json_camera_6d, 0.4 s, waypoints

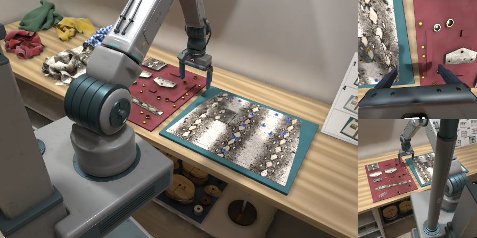R 65 -154 1209, 0 75 66, -83 -37 42, 109. Base. Camera 712, 4 -78 -62
{"arm": {"position": [0.065, -0.154, 1.209], "rotation": [-0.558, 0.551, -0.621, -0.830, -0.371, 0.416], "gripper": 0.109}, "base": [0.000, 0.000, 0.000]}

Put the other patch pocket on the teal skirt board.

{"arm": {"position": [-0.029, -0.233, 1.303], "rotation": [-0.557, 0.603, -0.571, -0.830, -0.373, 0.416], "gripper": 0.109}, "base": [0.000, 0.000, 0.000]}
